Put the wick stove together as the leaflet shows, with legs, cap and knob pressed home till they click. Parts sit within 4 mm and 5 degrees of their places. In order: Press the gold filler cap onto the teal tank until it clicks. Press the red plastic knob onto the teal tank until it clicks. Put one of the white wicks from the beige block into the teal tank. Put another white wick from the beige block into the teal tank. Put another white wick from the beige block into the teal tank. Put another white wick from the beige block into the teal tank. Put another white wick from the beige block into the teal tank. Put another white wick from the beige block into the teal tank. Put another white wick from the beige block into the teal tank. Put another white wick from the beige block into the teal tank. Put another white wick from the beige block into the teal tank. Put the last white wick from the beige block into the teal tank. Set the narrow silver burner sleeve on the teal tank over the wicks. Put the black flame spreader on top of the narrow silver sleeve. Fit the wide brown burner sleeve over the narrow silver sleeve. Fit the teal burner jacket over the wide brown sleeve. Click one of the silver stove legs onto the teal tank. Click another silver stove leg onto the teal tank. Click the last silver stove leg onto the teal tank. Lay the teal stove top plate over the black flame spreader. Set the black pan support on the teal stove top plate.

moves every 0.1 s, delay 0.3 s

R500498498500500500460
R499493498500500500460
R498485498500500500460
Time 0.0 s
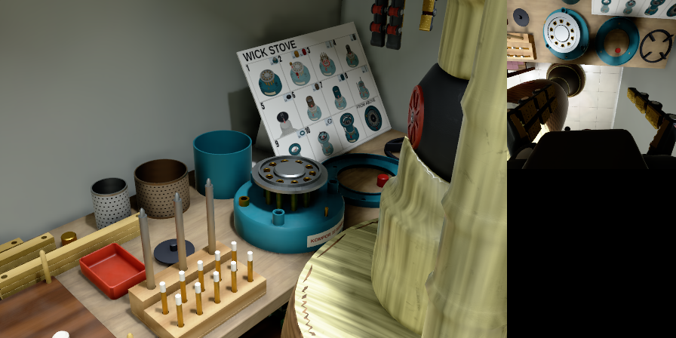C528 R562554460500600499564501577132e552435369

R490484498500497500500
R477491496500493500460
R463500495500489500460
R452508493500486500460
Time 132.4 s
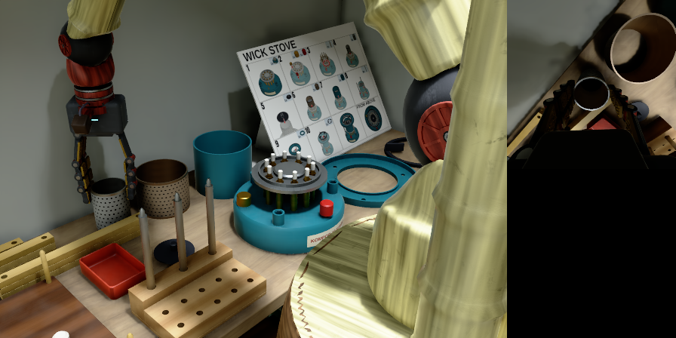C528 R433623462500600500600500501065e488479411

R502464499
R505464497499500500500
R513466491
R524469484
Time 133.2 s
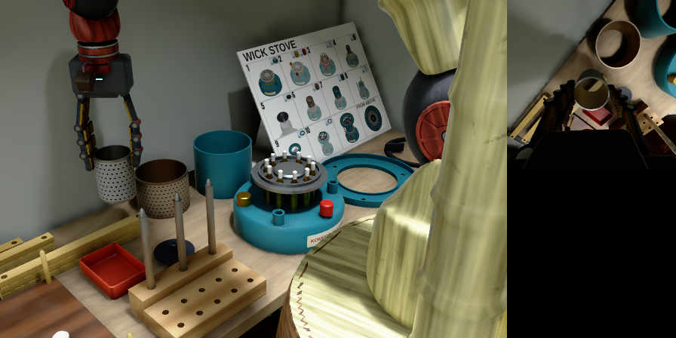C528 R440602457499600501600501501064e497465403

R551483488
R553484492
R554485496
R554486500
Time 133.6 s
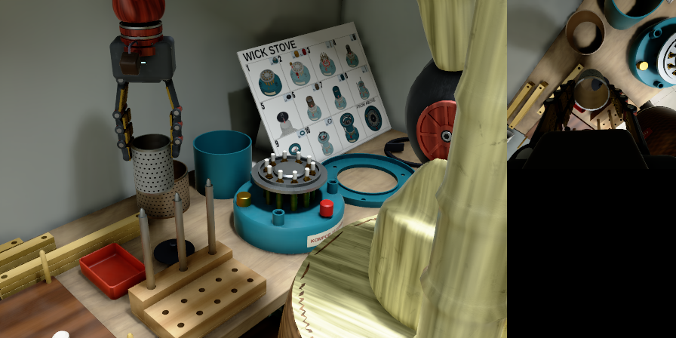C528 R458595450499600501600501501064e511453393

R554487505
R554488510
R553490516
R552492519
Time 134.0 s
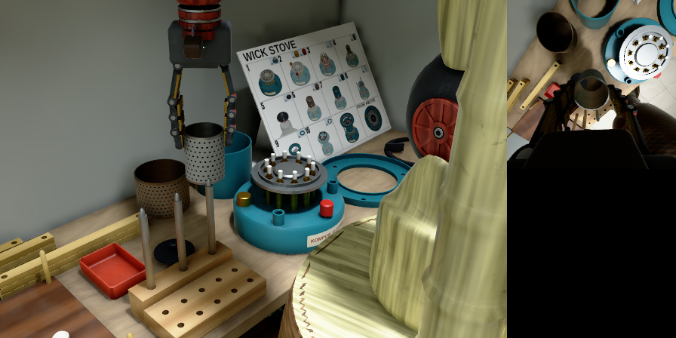C528 R480589448498600500600502501064e525446387

R549494522
R543497524
R531501520
R519504513
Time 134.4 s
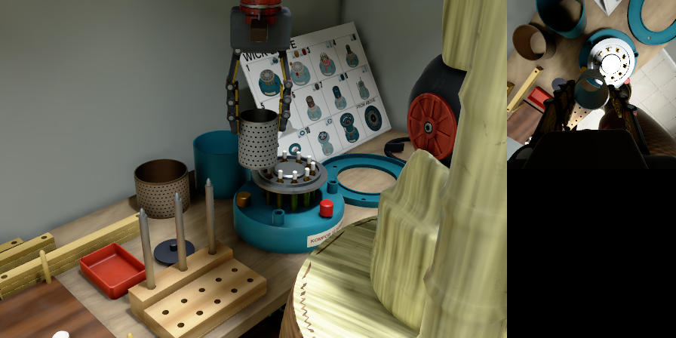C528 R505584455498600499600502501064e535443385

R509504506
R503500501501501499500
R501498499
hold
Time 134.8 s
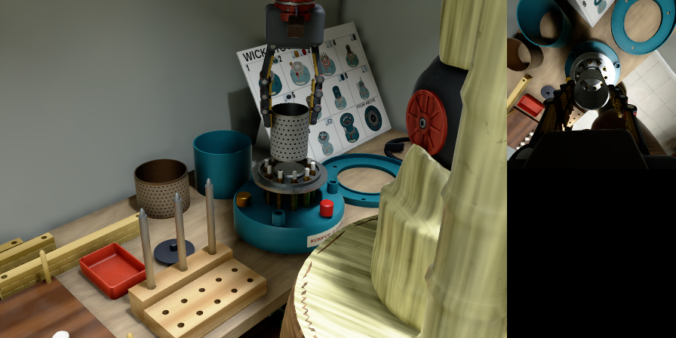C528 R517586462499600499600501501064e539444389

hold
hold
R499498499
hold
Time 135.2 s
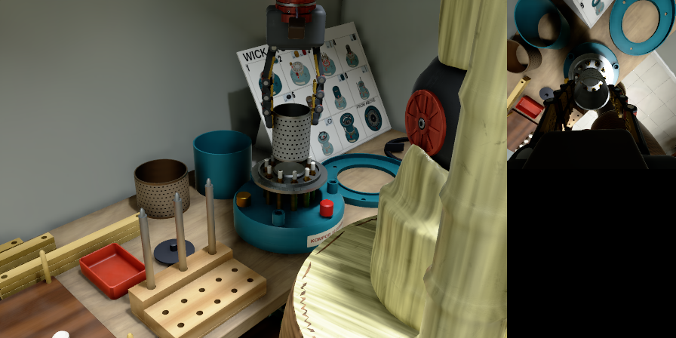C528 R517586462500600500600500500064e539444390

hold
hold
R500507498501500500500
R500515498
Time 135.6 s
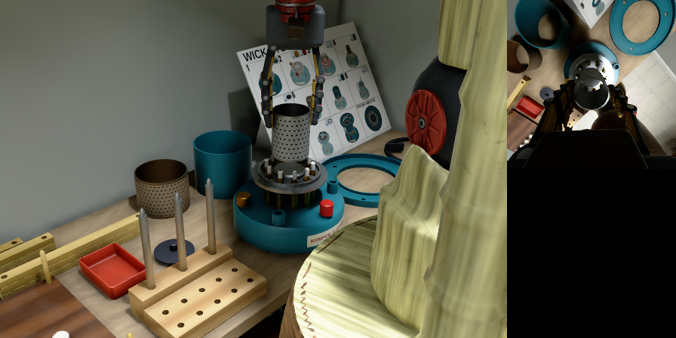C528 R517586462500600500600500500064e539444390

R500515498501500500500
R500509499
R501506498
R501504498
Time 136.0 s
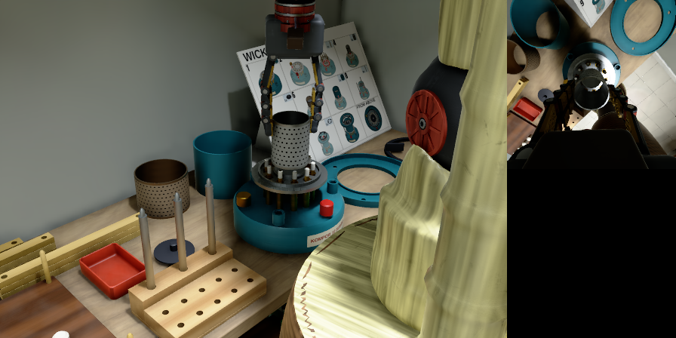C528 R517590462500600501600500500064e538445392

R500504498
R500505498
R500503499
hold
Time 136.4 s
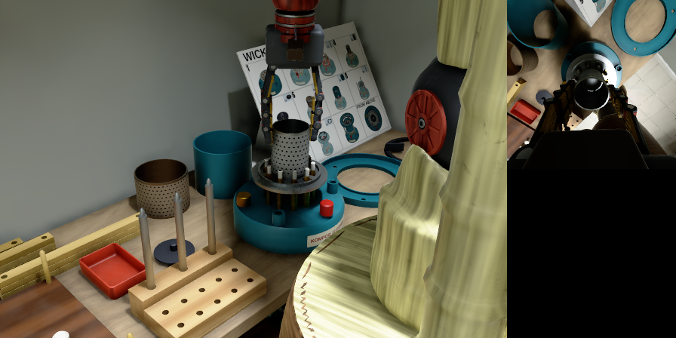C528 R517594462500600501600500500064e537447394

hold
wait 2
R500498498
hold
hold
